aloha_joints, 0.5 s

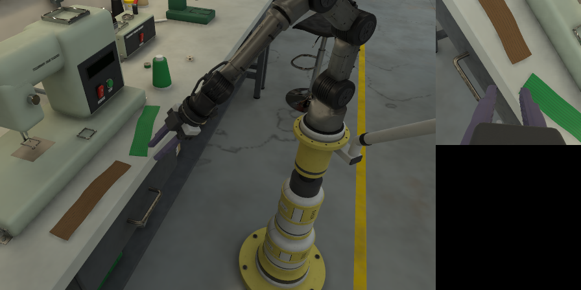R joints -5 -1 49 82 -56 24 41, 528 -33 232, 57 -28 -77, 6 -92 39, 28. Camera 658 571 771, -34 -67 -65, -90 43 2
[-0.089, -0.020, 0.863, 1.438, -0.972, 0.416, 0.719, 0.35]

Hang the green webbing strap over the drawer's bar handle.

[0.053, 0.016, 0.806, 1.421, -0.773, 0.353, 0.768, 0.45]
